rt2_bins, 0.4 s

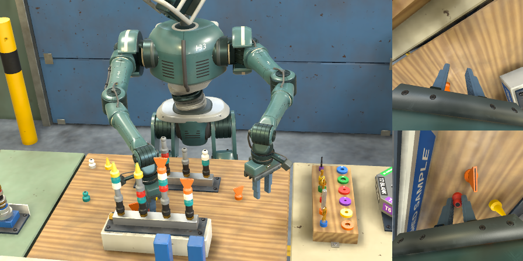R 619 -91 29, 0 -1 -100, -87 -48 1, 18. L 628 266 105, 0 -1 -100, 67 -74 1, 36. Base. Camera 2057 207 1179, -86 -8 -51, -6 100 -6

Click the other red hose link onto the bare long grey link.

0 125 130 148 128 128 128 222 128 128 128 128 128 128 172 128 128 128
